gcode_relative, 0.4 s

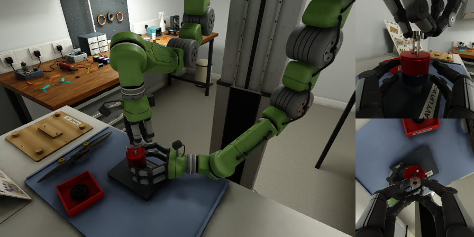R 454 -143 157, -1 0 -100, -45 -89 0, 18, tips 18 -16 146, 18 19 146, -18 6 143, -18 -6 143. L 469 -148 75, 51 -86 0, -86 -51 0, 72, tips 19 44 146, 18 -44 146, -18 -43 147, -18 44 146. Base. Camera 784 212 549, -69 -46 -56, -56 83 0

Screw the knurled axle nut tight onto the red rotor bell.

T1 G91 G1 X0.0 Y0.3 Z-17.2 A0.0 B0.0 C0.0 S3.4
T2 G91 G1 X0.0 Y0.0 Z0.0 A0.0 B0.0 C0.0 S72.7
